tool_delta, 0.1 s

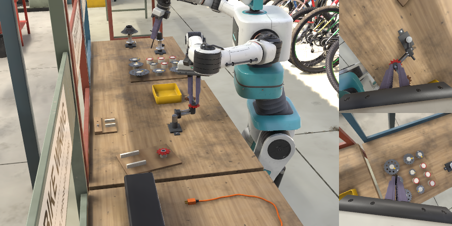R -98 584 2223, -31 94 14, 38 -2 92, 4. L 86 703 1627, 0 100 0, -97 0 24, 16. Base. Camera 799, -1 42 91, 100 2 0

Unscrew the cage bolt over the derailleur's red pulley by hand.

R500500500500500500496 L501500499500501521500 B500500500
